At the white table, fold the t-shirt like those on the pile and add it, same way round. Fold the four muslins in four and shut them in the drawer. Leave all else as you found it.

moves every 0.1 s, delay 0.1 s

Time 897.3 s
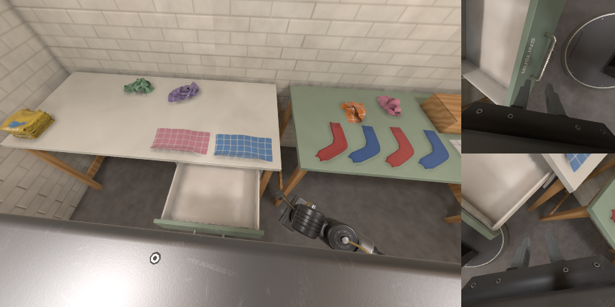C557 R561678301504591542558464573030e623630235 L469702269503590544505544410030e407638229 E506557

L496477511495494498500e524497461
L497481511496495498500e529498465
L497486509497496499500e529498472
L498493506499497500500e520499483
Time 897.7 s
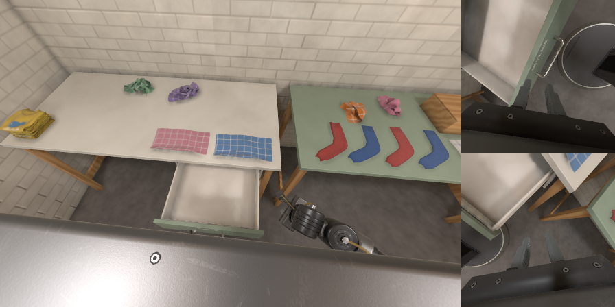C557 R561678301504591542558464573030e623630235 L467693273503593537514537408030e415637214 E506557

L499497502
hold
hold
hold
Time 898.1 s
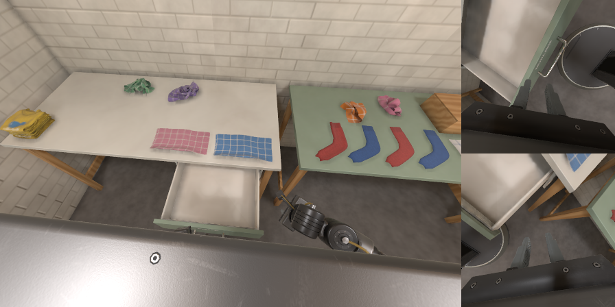C557 R561678301504591542558464573030e623630235 L466690275502593537516536408030e420636209 E506557

hold
L502500502500500499500
L503499505501499498500
L505499508501497497500
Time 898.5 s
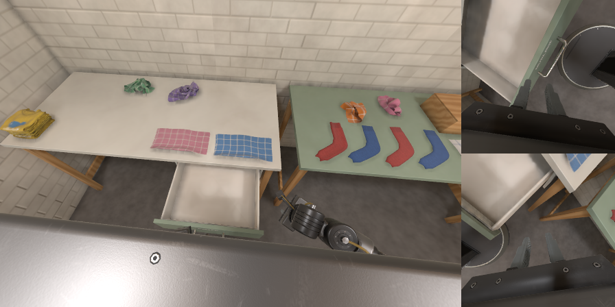C557 R561678301504591542558464573030e623630235 L467691275503593537516536408030e420637210 E506557

L507498512501495495500
L510497516501494493500
L512496519501493491500e495503512
L514495520501492490500
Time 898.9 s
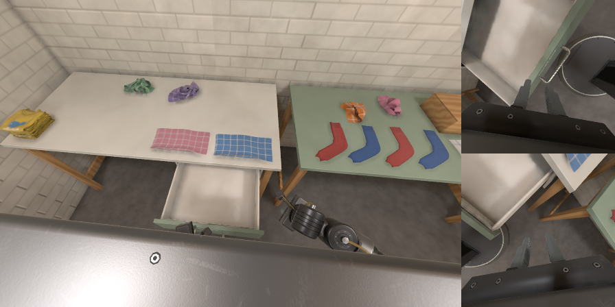C557 R561678301504591542558464573030e623630235 L470690281508592539526536410030e419638214 E506557

L515494522501490489500
L516493523500489489500
L516492524499489488500
L516491524498489488500
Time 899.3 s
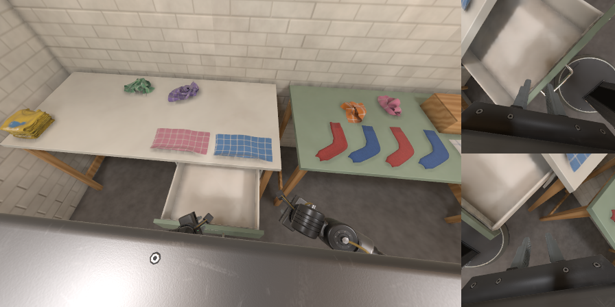C557 R561678301504591542558464573030e623630235 L477687290516590541544531416030e418640222 E506557

L514491523497488489500e491503524
L513490522497487489500e492503525
L512490521496486489500e491502526
L510491520495486491500e491502526
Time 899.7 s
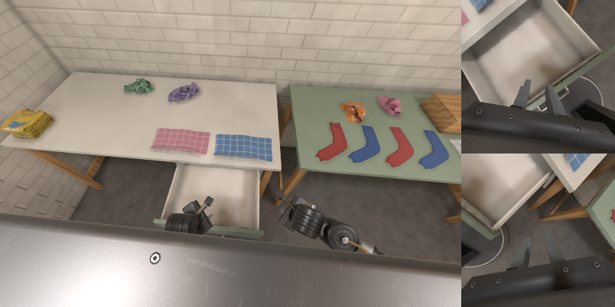C557 R561678301504591542558464573030e623630235 L482684299522589541560521423030e416641229 E506557

L507491520494485492500e492500526
L505492518494484493500e493500525
L502492517495484494500e494500524
L499492516496484496500e495499523
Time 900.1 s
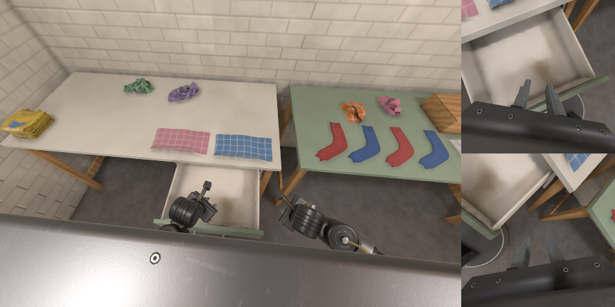C557 R561678301504591542558464573030e623630235 L485681308523589539579506439030e411642244 E506557

L497492516496484497500e495498522
L495493516496484498500e496498520
L492494516497484499500e496498519
L492494514498485499500e497497517
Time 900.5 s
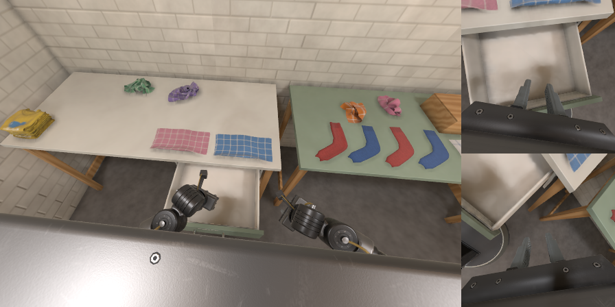C557 R561678301504591542558464573030e623630235 L483678315517590539591501459030e409640253 E506557

L491494513500485499500e496497516
L491494512500486499500e496497514
L490494512501488500500e497497513
L492495510500490500500e499498510
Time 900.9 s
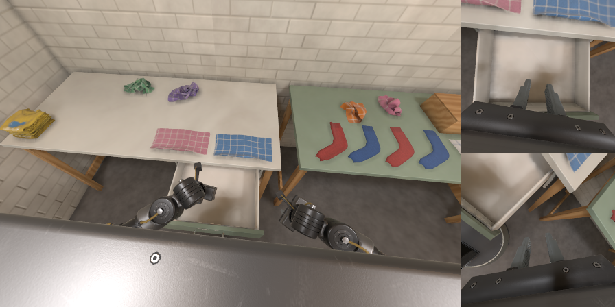C557 R561678301504591542558464573030e623630235 L479675320511590541597500476030e407639259 E506557

L493496509501492500500e498498509
L495497506501494500500e499498507
L496497505501496500500
L498499502500497500500
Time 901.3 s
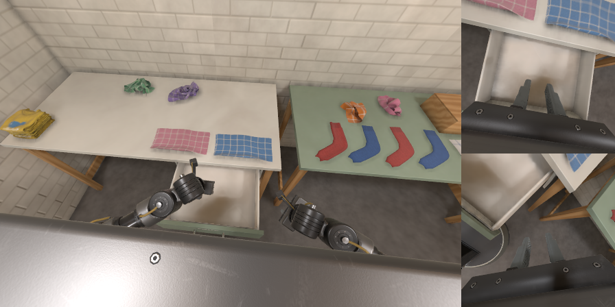C557 R561678301504591542558464573030e623630235 L476674324505590544599500489030e406638263 E506557

L499500500
hold
hold
hold
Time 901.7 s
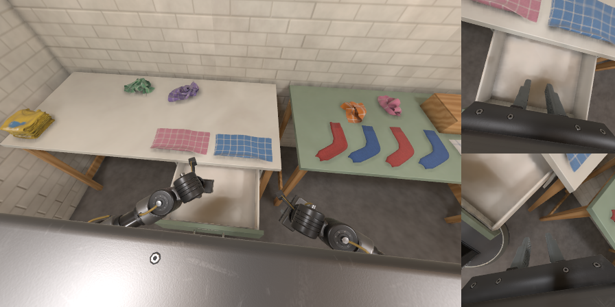C557 R561678301504591542558464573030e623630235 L476674324504590544600500491030e406638263 E506557

B500500506
B500500519
B500500536
L499500500 B500500550
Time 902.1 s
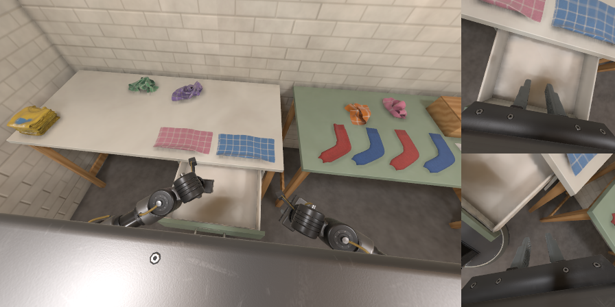C557 R561678301504591542558464573030e623630235 L475673324504590544600500491030e406638264 E506557

R498500501 L498500500 B500500560
B500500567
B500500571
B500500571
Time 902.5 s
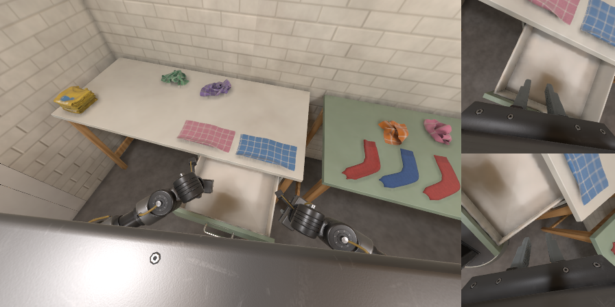C557 R560679301504591542558464573030e623630235 L475674324504590543600500491030e406638263 E506557

B500500565
B500500557
B500500546
B500500532
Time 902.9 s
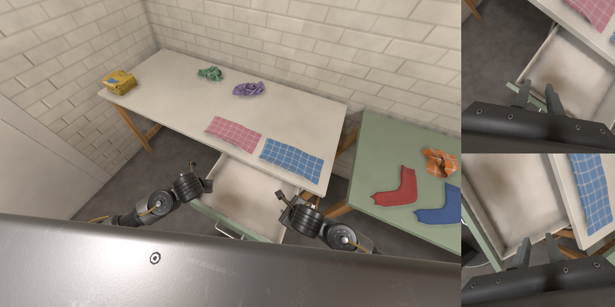C557 R561678301504591542558464573030e623630235 L476674324504590544600500491030e407638263 E506557

B500500517
R501500499 L501500500
L502500500
hold
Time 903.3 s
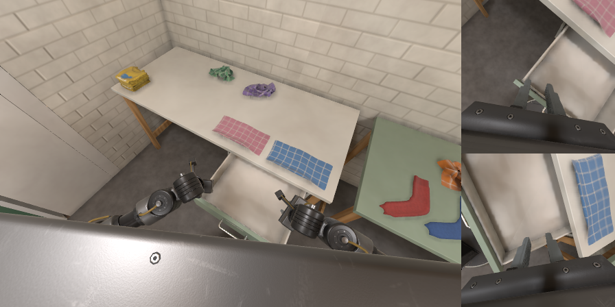C557 R561679301504591542558464573030e623630235 L476674324504590544600500491030e406638263 E506557

hold
R500499500
hold
hold
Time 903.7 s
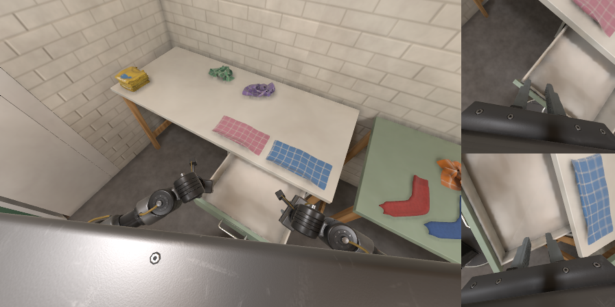C557 R561678301504591542558464573030e623630235 L476674324504590544600500491030e407638264 E506557

hold
R500500500 B501500500
B508500500
B521500501
B535500501
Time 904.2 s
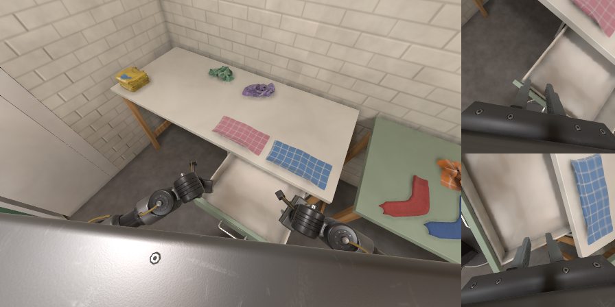C557 R561678301504591542558464573030e623630236 L476673325504590544600500491030e407638265 E506557

B547500501
B556500502
B560500502
B561500502
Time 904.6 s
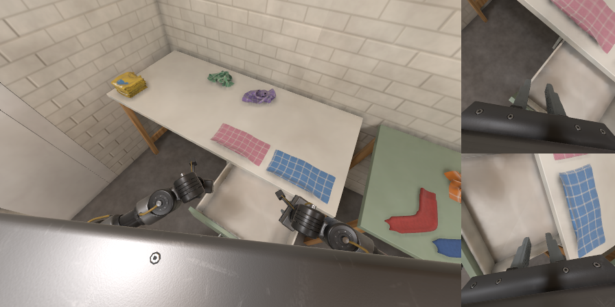C557 R561678301504591542558464573030e624630238 L476674324504590544600500491030e407638267 E506557

B557500502
B551500502
B542500501
B530500501
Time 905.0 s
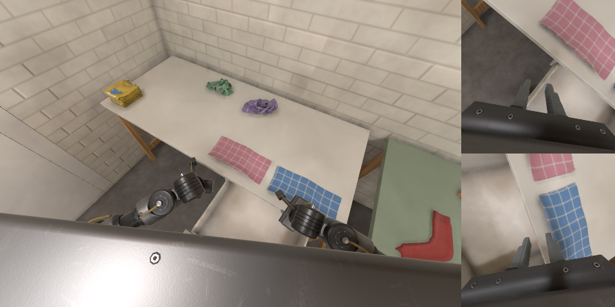C557 R561678300504591542558464573030e623630236 L476674324504590543600500491030e407638265 E506557

B515500500
hold
hold
hold
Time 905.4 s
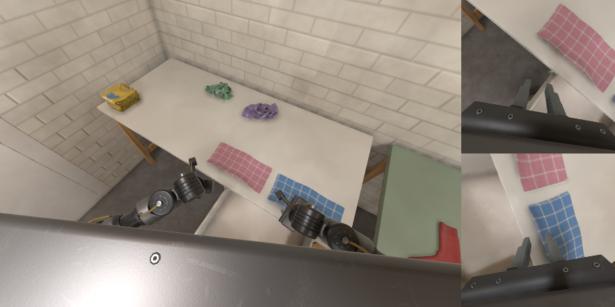C557 R561679300504591541558464573030e623630233 L476674324504590543600500491030e406638262 E506557

hold
hold
hold
hold
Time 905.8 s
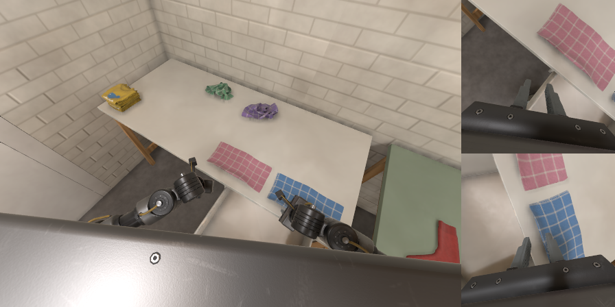C557 R561678300504591542558464573030e623630234 L476674324504590543600500491030e406638263 E506557

hold
hold
hold
B500500499
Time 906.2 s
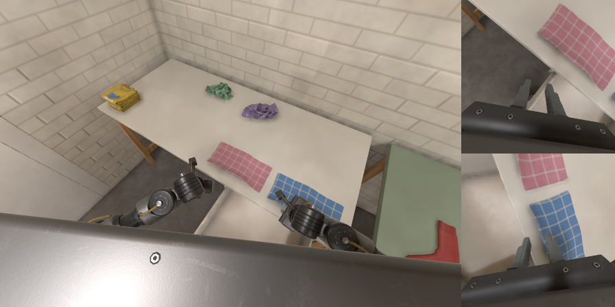C557 R561678301504591542558464573030e623630235 L476673324504590544600500491030e407638264 E506557

B500500491
B500500477
B500500461
R501500499 L502500500 B500500448
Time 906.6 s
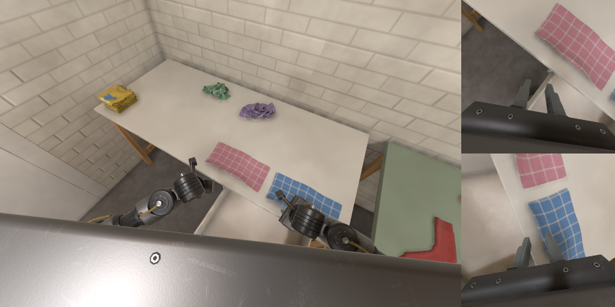C557 R561678301504591542558464573030e624630235 L476674324504590544600500491030e407638263 E506557

B500500438
R501500500 B500500432
B500500429
R500500499 B500500428
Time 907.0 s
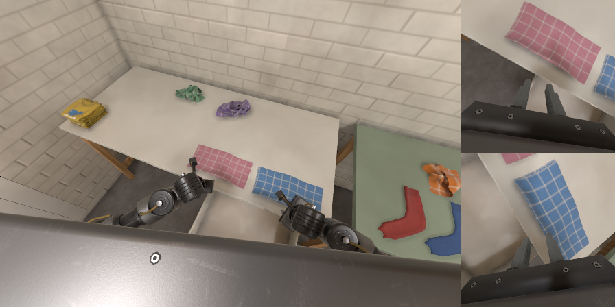C557 R561678300504591542558464573030e624630231 L476674324504590544600500491030e408638266 E506557

B500500431
B500500439
B500500449
B500500462
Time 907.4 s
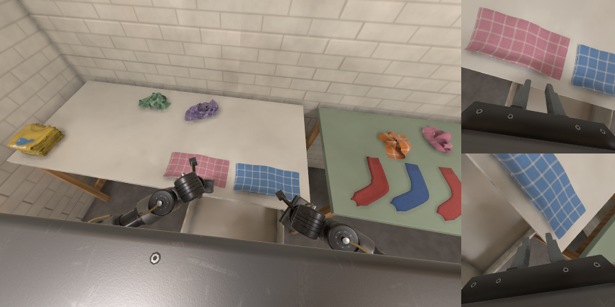C557 R561678300504591542558464573030e623629235 L476674324504590544600500491030e406638264 E506557

B500500476
hold
R499500501 L498500500
hold
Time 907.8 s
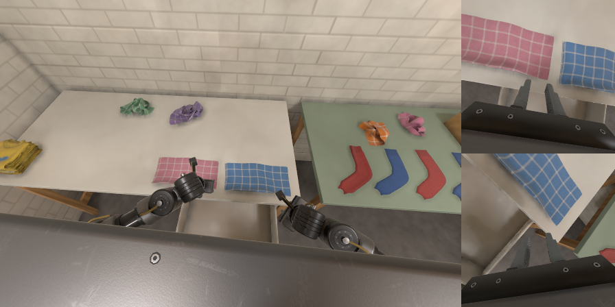C557 R561678300504591542558464573030e623629235 L476674324504590544600500491030e406638264 E506557

hold
hold
hold
B500500495
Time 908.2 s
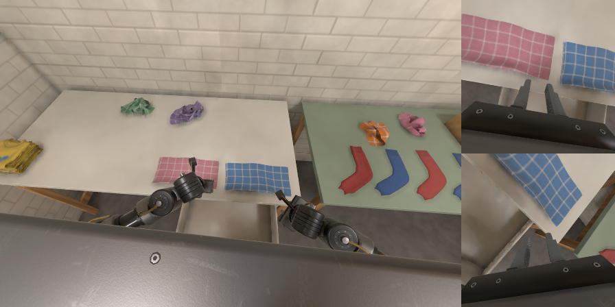C557 R561678301504591542558464573030e623630235 L476674324504590544600500491030e406638263 E506557

B500500482
B500500464
R501500499 L501500500 B500500448
R502500499 L502499500 B500500438
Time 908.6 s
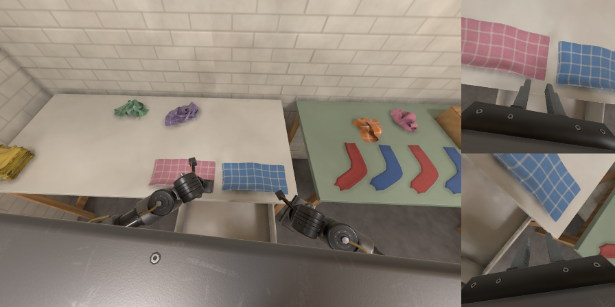C557 R561678301504591542558464573030e624630235 L476674324504590544600500491030e407638263 E506557

L502499500 B500500433
L501500500 B500500435
B500500441
B500500452
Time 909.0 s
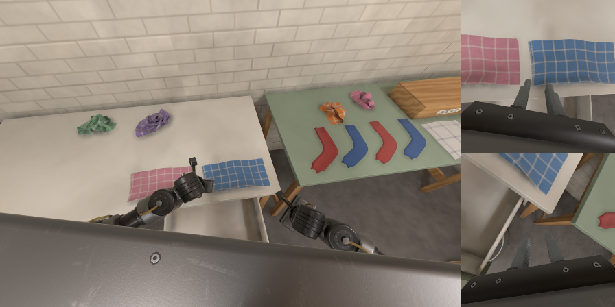C557 R561678300504591542558464573030e624630232 L476674324504590544600500491030e407638266 E506557

B500500467
B500500484
R499500501 L498500500
hold
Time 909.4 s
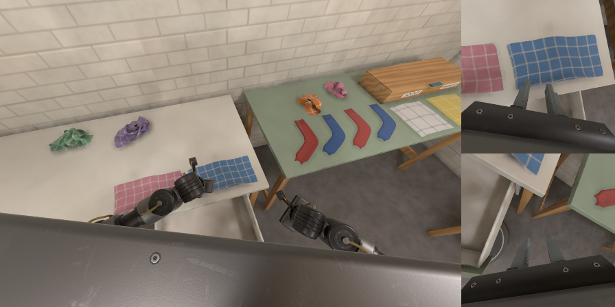C557 R561678300504591542558464573030e623630235 L476674324504590544600500491030e406638264 E506557

hold
hold
hold
R497500509500502502500 L500500506499500501500
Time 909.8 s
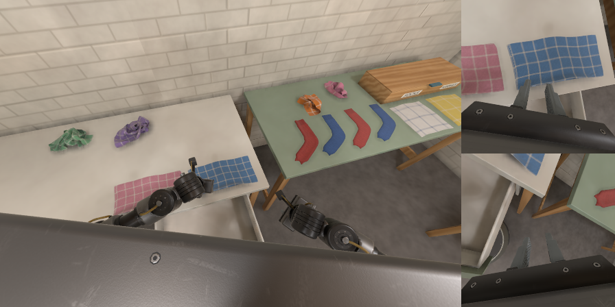C557 R561678301504591542558464573030e623630235 L476674324504590544600500491030e407638263 E506557

R492500519500505504503 L499501512498501501503
R486500527501508506500 L498503518496501501500
R484500534501510508505 L497504522495501502505
R481501540501511509500 L498504525495501502500
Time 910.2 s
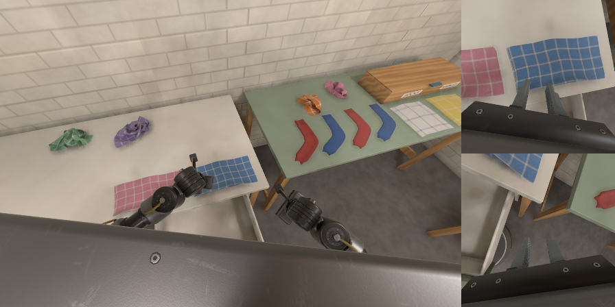C557 R557678309502591542566467568035e606639230 L475674330503592540599501489035e419643259 E506557

R479503540501512510500 L498505527494501503503
R477502540502512510500 L498506526494501503500
R476504536501513511504 L499506526494501503500
R476504531501513511500 L499506523494501503500
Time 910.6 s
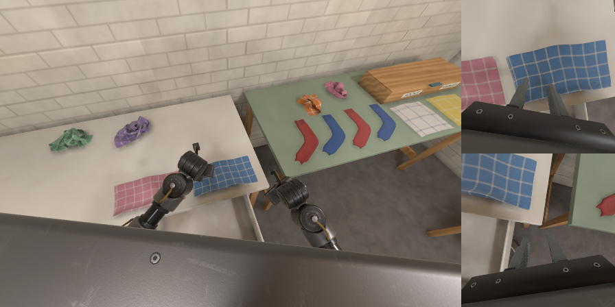C557 R548680325495590543581478555039e586645236 L474677340501595531599503487038e432644262 E506557

R475504527501513510500 L499506522494501503504
R474504522502513510500 L499507520494501502500
R474505518502512510505 L500507519494501502500
R474506511501511510500 L500508518494501502500
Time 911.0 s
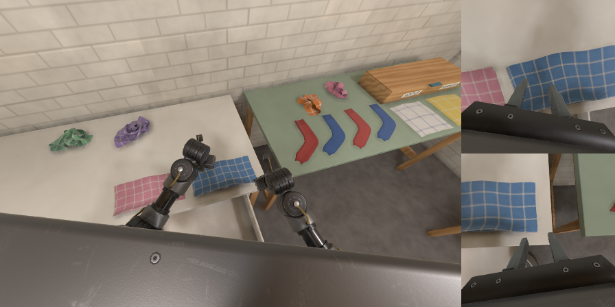C557 R538681335491589546591489540039e579645242 L474679349498597524599505486042e439643269 E506557

R473505506501510509500 L500508517495499502500
R472506502501506506500 L502508515495494500500
R472507500 L506508514495488499503
R470508499500499501500 L510510515495485498500
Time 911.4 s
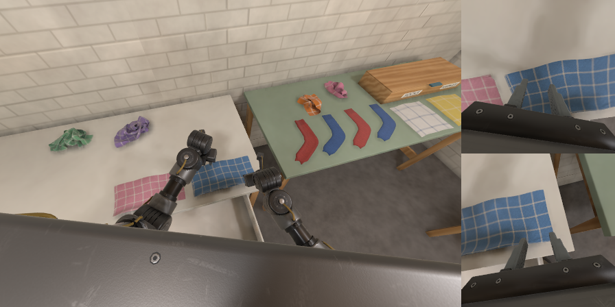C557 R527684338487587548596499527044e572645245 L474683356496599515599506488042e444641278 E506557

R469509499500498500500 L514511515496485497500
R467511498500498500500 L517512514496484497500
R466512497500498500500 L518512512495485497500
R466511497500498500500 L519512511496486498500
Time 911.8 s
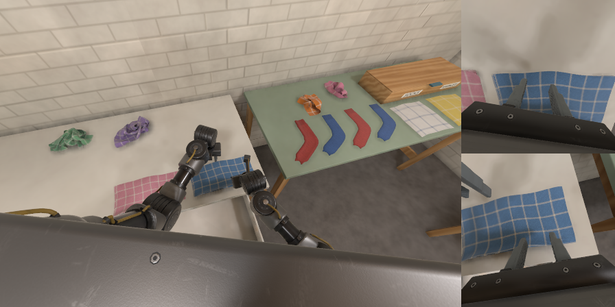C557 R512689338486586548596500529044e566644251 L481688362497600506599502513045e454635288 E506557

R470510497500498500500 L519511509496487498500
R475508497 L516509507497489498500
R481506498 L512506505498492498500
R489504498500499500500 L507503502
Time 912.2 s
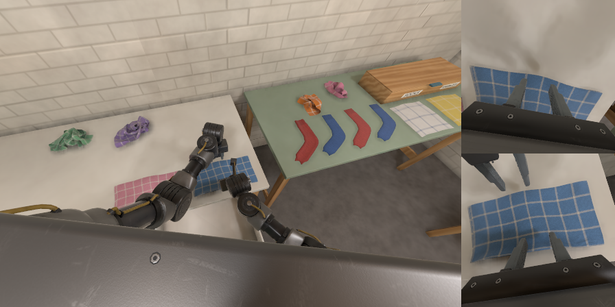C557 R501693337485586548595500531044e560643254 L488693366499600500595500530045e461630294 E506557

hold
L501500500500500500500
hold
L500500500
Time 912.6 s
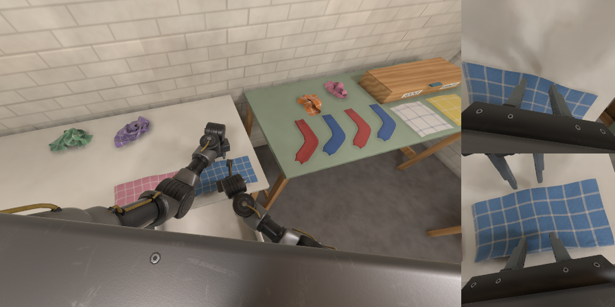C557 R499693336484586548595500532044e560643254 L489693367500600500595500532045e462630295 E506557

R500501500 L500501499
R500503498 L500505498
R500505497500501501500 L501507497500501500500
R501507496 L502508496
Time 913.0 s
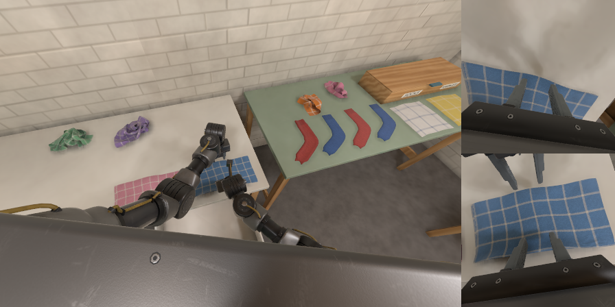C557 R499694336484586548595500532044e559643253 L489695366500600500595500532045e462630294 E506557

R501507497500501500500 L502508497
R501506497 L501508497500501500500
R501506497500501500500 L501508497
R501506497 L501508497
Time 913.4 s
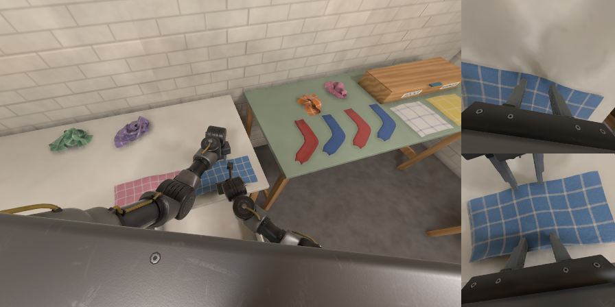C557 R499697335484586548595500531044e559644252 L490698365500600500595500530045e462630293 E506557

R500505498 L501506497
hold
R500501499 L500501500
hold
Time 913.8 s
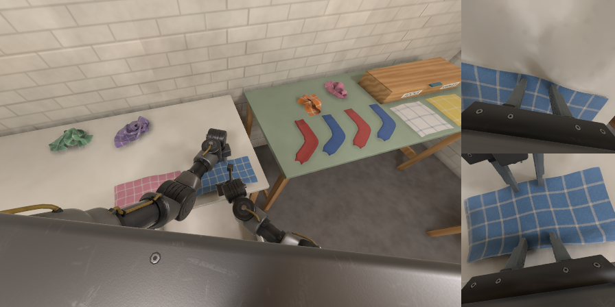C557 R499699334485586548595500530044e559644252 L490700364500600500595500530045e463631293 E506557

hold
hold
R500501500 L500501500
R500502501 L500503500
R500502501 L500504500
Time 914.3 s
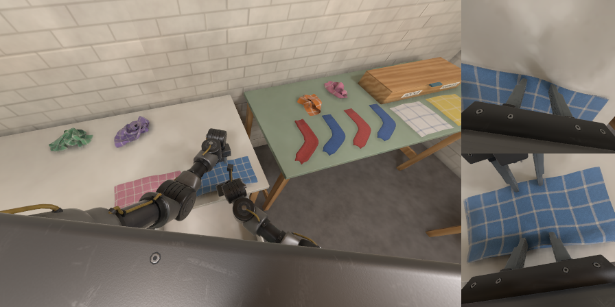C557 R499699334485586548595500530044e559644252 L490701364500600500595500530045e463630293 E506557

R500502501 L500504500500501500497
L500504499500501500509
R500502501499501500492 L500504500500500500493
hold
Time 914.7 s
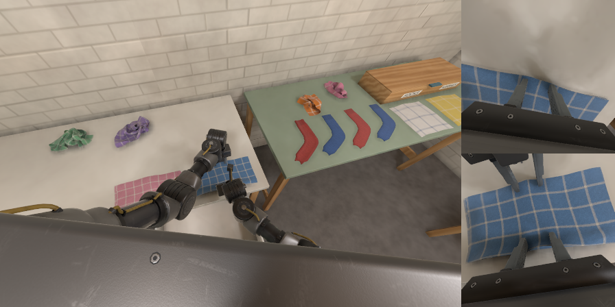C557 R499699335485586548595500530044e559644252 L490701365500600500596500529042e463630294 E506557

R500503501
hold
R500502500500500500497 L499504499500500500497
R500502500
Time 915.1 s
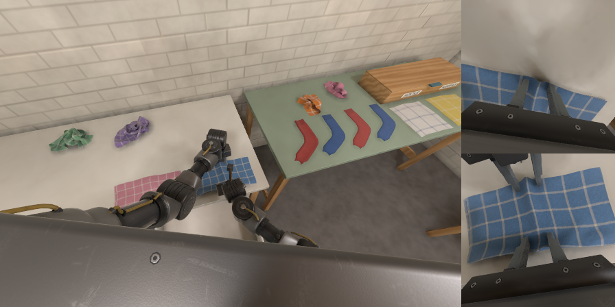C557 R499699335485586548596500529034e558644252 L490701365500600500596500529035e463630294 E506557

R500503501499500500495 L499504499500500500494
hold
hold
hold
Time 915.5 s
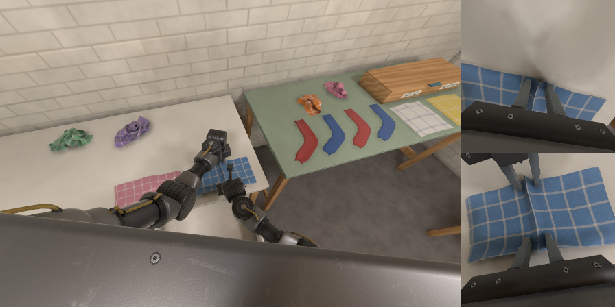C557 R499700335485587548596501529029e558643252 L490701365500600501596500529029e463630294 E506557

R500503501500500500496 L499505499499500500496
hold
L500504499
R501504501
R501504501499500500495 L499504499500500500495
